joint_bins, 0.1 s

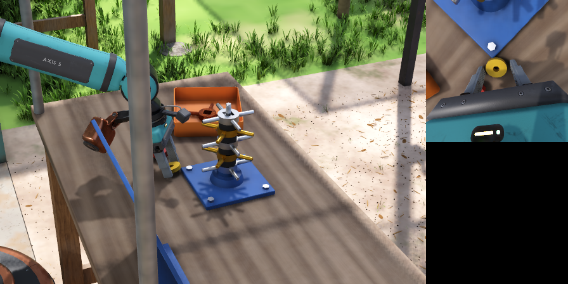R joints 18 -9 119 -6 52 -162, 578 -190 19, 25 -17 -95, -56 -83 0, 56. Camera 103 -1528 951, 34 78 -52, 92 -40 1

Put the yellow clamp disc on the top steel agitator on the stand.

128 128 128 128 128 128 73
